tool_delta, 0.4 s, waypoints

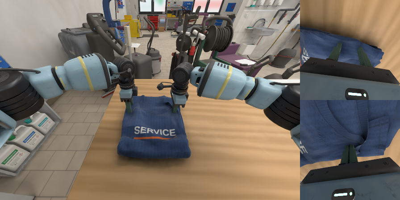R 127 393 356, -1 100 -3, 1 3 100, 2. L -103 377 367, 0 100 -9, 1 9 100, 50. Base. Head 0 42. Camera 435, 0 67 74, 100 0 0

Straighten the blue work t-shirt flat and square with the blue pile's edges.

R500500501500499500501 L500501514500500500500 B500500500
